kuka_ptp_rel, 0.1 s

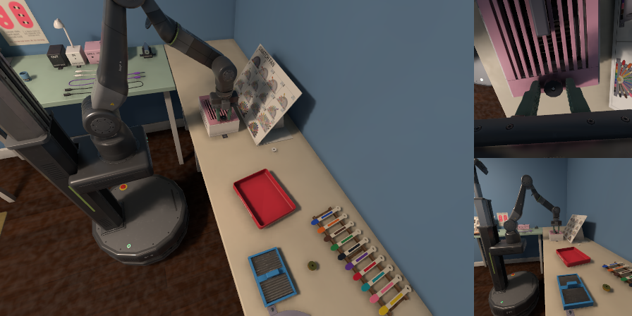R joints -4 34 93 0 53 101, 518 -36 96, 0 0 -100, 99 -12 0, 37. Torso joints 411. Base. Camera 255 -737 749, 28 56 -78, 93 -37 7

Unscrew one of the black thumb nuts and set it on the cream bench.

GRIP(0.0)
